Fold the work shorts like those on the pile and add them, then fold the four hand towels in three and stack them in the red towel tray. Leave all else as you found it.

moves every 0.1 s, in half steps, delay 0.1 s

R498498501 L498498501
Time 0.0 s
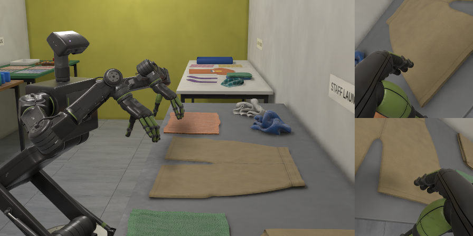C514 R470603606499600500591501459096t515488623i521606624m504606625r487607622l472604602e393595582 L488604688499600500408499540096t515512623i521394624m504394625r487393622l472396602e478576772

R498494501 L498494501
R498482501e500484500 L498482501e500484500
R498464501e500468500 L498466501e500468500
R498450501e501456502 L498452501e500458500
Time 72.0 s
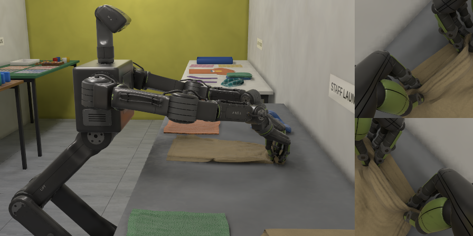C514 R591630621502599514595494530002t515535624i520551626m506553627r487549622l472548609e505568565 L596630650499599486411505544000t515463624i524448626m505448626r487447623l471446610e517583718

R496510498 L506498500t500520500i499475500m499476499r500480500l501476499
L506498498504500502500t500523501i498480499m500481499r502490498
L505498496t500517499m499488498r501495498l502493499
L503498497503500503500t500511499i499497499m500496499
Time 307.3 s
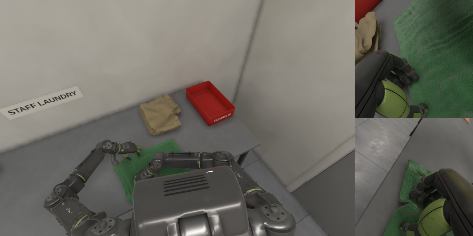C550 R449740327500600500410500457037t515520624i521572625m504572625r487571622l472573609e543680331 L425740372501600501413501451037t515480624i521428625m504428625r487428622l473426609e385671292

Ri500495500m500495500r500494500l500495500 L502504498498500500500t500496500i500505500m500504500r500505500l500505500
Rt500505500i500495500m500495500r500494500l500495500 L501504496t500496500i500505500m500504500r500505500l500505500
Rt500505500i500495500m500495500r500494500l500495500 Lt500495500i500506500m500504500r500505500l500505500
Rt500505500i500495500m500496500r500494500l500495500 Lt500495500i500506500m500504500r500505500l500505500
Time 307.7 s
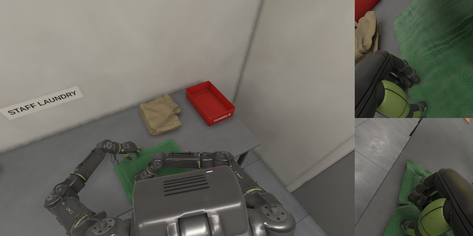C550 R449740327500600500410500457029t515523625i521567625m504566625r487564622l472568609e543680331 L425740372501600500413501451030t514478624i521433626m504432625r487434622l473432609e385671293

Rt500506500i500495500m500496500r500494500l500495500 Lt501495500i500506500m500504500r500505500l500505500
Rt500506500i500495500m500496500r500494500l500495500 L502506498t501495500i500506500m500504501r500505500l500505500
Rt500506500i500495500m500496501r500494500l500495500 Lt501494500i500506500m500504501r500505500l500505500
Rt500507500i500494500m500496501r500494500l500495500 Lt500494500i500507500m500504501r500505500l500505500
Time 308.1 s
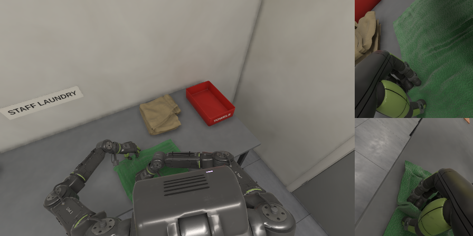C550 R449740327500600500410500457018t515528625i521562626m504561625r487557622l472562609e543680331 L425740372501600500413501451021t515474625i521439626m504437625r487440622l472438609e385671293

Rt500507500i500494500m500495500r501494499l500495500 L501504496t500493500i500507500m500505500r500505500l500505500
R504506499t500507500i500494500m500494500r501493499l500495500 Lt500493500i500508499m500505500r500505500l500505500
Rt501508500i500493500m500495500l500495500 Lt500493500i500508499m500505500r500505500l500505500
Rt500505499i500492499m500495500l500495500 Lt500492499i500508498m500505500r500505500l500505500
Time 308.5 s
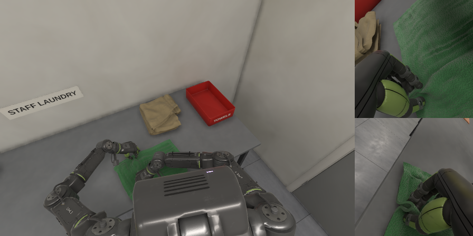C550 R449740327500600500410500457009t515533625i521557626m504556625r488550622l472556609e543680331 L425740372501600500413501451011t515470625i521445627m504442625r487445622l472443609e385671293

R504504499t500504499i500491498m500494500l500495500 Lt500496499m500506500r500505500l500505500
Ri500495498m500493499l501496500 Li499506498m500506499r500505500l500505500
Rt501508498i500495499m500495499 Li499503499m500507499
Rt502522493i499489496m500496497 Lt501493499i499503499m500505499
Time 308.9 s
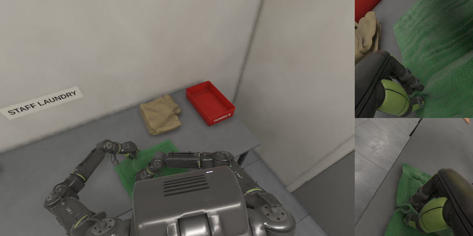C550 R449740327500600500410500457005t515531626i521551626m504551627r488548621l472550609e543680331 L425740372501600500413501451007t514470625i522449626m504447626r487452622l472450609e385671293

Rt503534487i498483493m501493495l500499500 Lt502480494i499509496m500504497
Rt505540482i498479490m501491494 Lt504468488i498516493m501507495
R504506497 Lt505462483i497520491m501510494
Rt504538482 Li497520491
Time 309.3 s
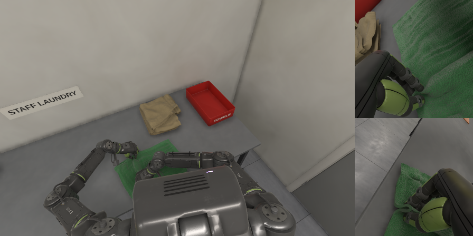C550 R449740327500600500410500457002t515534626i523551626m504552626r488548621l473549609e543680331 L425740372501600500413501451003t515467625i522449626m504448626r487453622l472451609e385671293

hold
Lt504465484m500511495
hold
R504502497 L502502498
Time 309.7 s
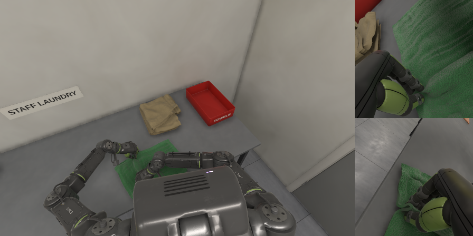C550 R449740327500600500410500457002t514535625i520552626m503552626r488548621l473549609e543680331 L425740372501600500413501451001t515465625i522449626m503449626r487453622l472451609e385671293

R506492499 L504492497t504464484i497521490
R508482498 L504480499
R508472498 L506470501
R510466500 L508462500
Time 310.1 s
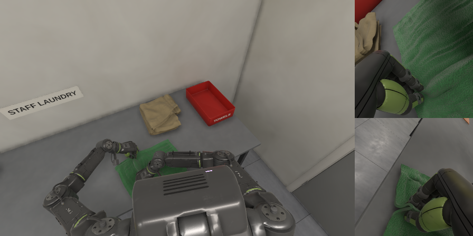C550 R449739327500600500410500457002t514536625i520553626m503552626r488548621l473549609e544680332 L425739372501600500413500451000t515464625i521449626m502449626r487453622l472451609e385671293

R510460500 L510456500
R508456498 L509452502
R510450500 L509444504
R513442502 L509438502
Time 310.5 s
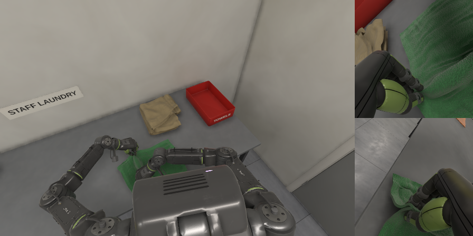C550 R451731328500600500410500457002t514536625i520553626m503552626r488548621l473549609e546676334 L427730373501600500413501451000t515464625i521449626m502449626r487453622l472451609e383667293

R513434502 L509430502
R511428502500498500500e506458519 L511424502
R513420502e504454520 L511416504500498500500
R513412504500498500500 L511408506
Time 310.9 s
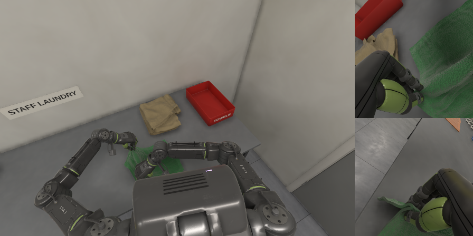C550 R453717329500600500410500457002t514536625i520553626m503552626r488548621l473549609e549669338 L429715374500600500413500451000t515464625i521449626m502449626r487453622l472451609e382662293

R513406504500498500500 L511402504502498500500
R511402504502496500500 L509398504502498502500e497460515
R511400504 L507398505500498502500
R511398506500496500500 L509396504500498500500
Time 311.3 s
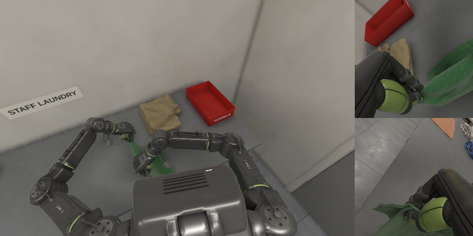C550 R455694330500600501411500455002t514536625i520553626m503552626r488548621l473549609e550656342 L430692376500600501414500449000t515464625i521449626m502449626r487453622l472451609e381653297

R514400507 L507398507500498500500
R514404509500496502500e498442509 L505402507500496502500
R513404512502494502500e493444505 L504402507502492502500
R513408516504490501500e488450502 L500406508502490502500
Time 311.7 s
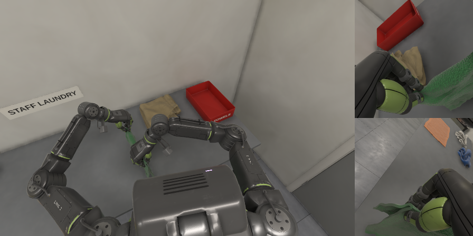C550 R458673333499600501412500452002t514536625i520553626m503552626r488548622l473549609e549645344 L431671378499600501416500446000t515464625i521449626m502449626r487453622l472451609e383645301

R512418520504488501500i499478490e492454502 L496416511503490504500
R513430524502490502500 L496430513503490504500
R515444525503488504500 L496446513505488503500
R516456527505488503500 L499454515505488503500t505466483
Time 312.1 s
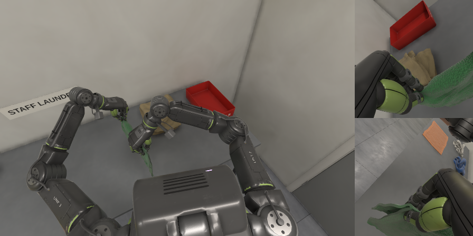C550 R460656338497600503416500446002t515536625i521553626m503552626r488548622l473549609e548636344 L430654381497600503420500440000t514464625i521449626m502449626r487453622l472451609e385639306

R518472529505488503500 L501470516505488503500
R520480531505486503500 L504478518505486503500
R520484531504488501500 L504484518505488503500
R520488529502490502500 L505488515503490504500
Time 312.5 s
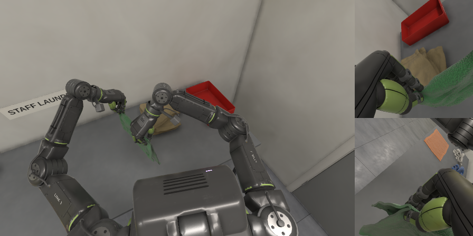C550 R463650345494600506422499437002t515536625i521553626m503552626r488548622l473549609e548634344 L430648385495600506426500432000t514463625i521449626m502449626r487453622l472451609e387636308

R519492525502492502500 L505490513503490504500
R516494521502492502500 L506492511502492502500
R510494510502496502500 L505496505
hold
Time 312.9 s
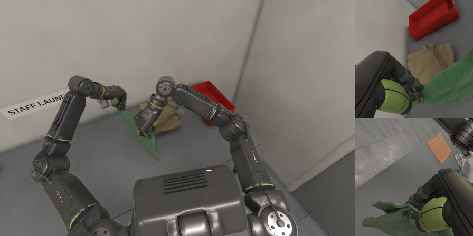C550 R466649351493600507426499433001t515536625i521553626m503552626r488548622l473549609e548633344 L430647388493599507431500428000t514463625i522449626m502449626r487453622l472451609e389635310

hold
hold
hold
hold
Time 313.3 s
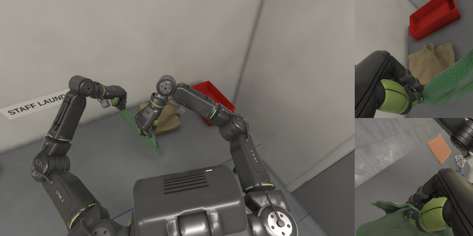C550 R466649351493599507426500433001t515536625i521553626m503552626r488548622l473549609e548633344 L430647388493599507431500428000t514463625i522449626m502449626r487453622l472451609e388635310

hold
hold
R504498497
hold
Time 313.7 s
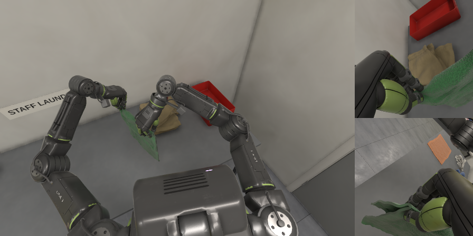C550 R466649351493599507426500433001t515536625i521553626m503552626r488548622l473549609e548633344 L430647388493599507431500428000t514463625i522449626m502449626r487453622l472451609e388635310

hold
hold
hold
hold
